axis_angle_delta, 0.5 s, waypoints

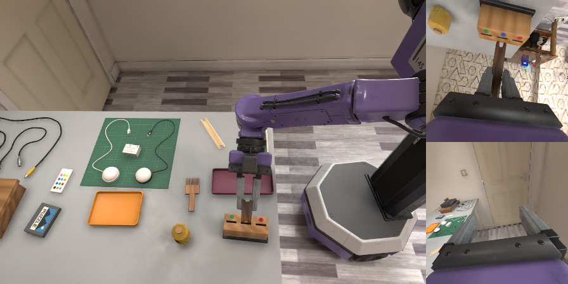R 429 -508 330, 98 -18 -7, -18 -98 1, 94. L 633 246 156, 17 80 -57, -98 20 0, 24. Camera 684 481 765, 2 -57 -82, -99 7 -8

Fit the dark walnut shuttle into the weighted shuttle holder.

right position: 0.0 0.0 0.0
left position: 0.0 0.0 -1.7; rotation: -0.90 -0.43 -0.03 0.5; gripper: 0.0
